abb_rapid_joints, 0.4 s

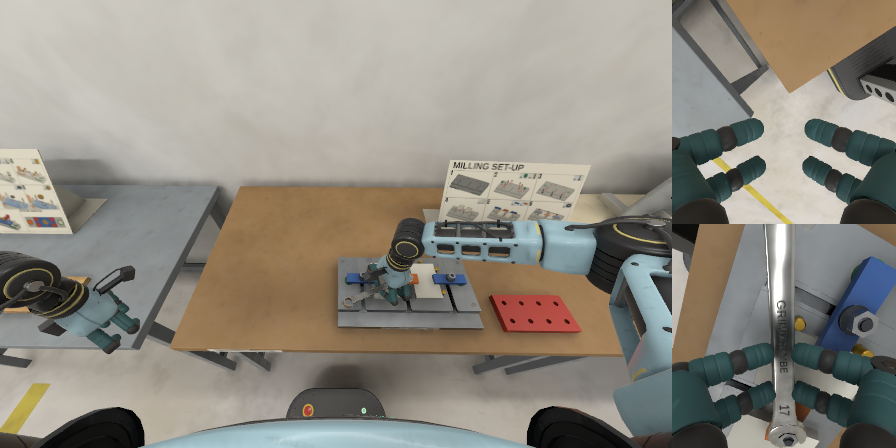R joints 80 43 -110 107 80 -63 41, 396 -136 67, -7 9 -99, 91 41 -2, 10, tips 19 -14 108, 19 13 108, -19 13 108, -19 -14 108. L joints 81 115 -99 129 -99 74 -110, 273 450 162, 0 1 -100, -58 -82 -1, 29, tips 19 23 109, 19 -23 109, -19 -23 109, -19 23 109. Torso joints 822. Base. Head 0 50. Camera 129 1 668, 65 0 -76, 0 -100 0
T_ROB_R: MoveAbsJ [80.2,43.0,-110.3,106.9,80.4,-63.3,41.4], vmax, fine, tool0;
T_ROB_R: g_MoveTo 10.2;
T_ROB_R: Set_thumb [18.5,-13.8,108.3];
T_ROB_R: Set_index [18.6,12.6,108.0];
T_ROB_R: Set_middle [-18.6,13.5,107.7];
T_ROB_R: Set_ring [-18.6,-14.0,107.5];
T_ROB_L: MoveAbsJ [81.3,114.5,-99.4,128.9,-98.7,74.1,-109.9], vmax, fine, tool0;
T_ROB_L: g_MoveTo 29.1;
T_ROB_L: Set_thumb [18.6,22.7,108.6];
T_ROB_L: Set_index [18.6,-22.6,108.7];
T_ROB_L: Set_middle [-18.6,-22.9,108.9];
T_ROB_L: Set_ring [-18.6,23.5,109.0];
Set_torso [821.9];
Set_base [0.0,0.0,0.0];
Set_head [-0.1,49.7];

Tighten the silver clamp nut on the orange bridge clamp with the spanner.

T_ROB_R: MoveAbsJ [78.8,41.3,-107.9,103.0,80.1,-62.6,56.3], vmax, fine, tool0;
T_ROB_R: g_MoveTo 0.0;
T_ROB_R: Set_thumb [18.5,-1.4,99.3];
T_ROB_R: Set_index [18.6,-5.5,90.3];
T_ROB_R: Set_middle [-18.6,-5.7,90.3];
T_ROB_R: Set_ring [-18.6,5.2,90.6];
T_ROB_L: MoveAbsJ [81.3,114.5,-99.4,128.8,-98.6,74.1,-110.0], vmax, fine, tool0;
T_ROB_L: g_MoveTo 29.5;
T_ROB_L: Set_thumb [18.6,23.4,108.5];
T_ROB_L: Set_index [18.6,-23.3,108.7];
T_ROB_L: Set_middle [-18.6,-22.7,109.0];
T_ROB_L: Set_ring [-18.6,23.9,108.5];
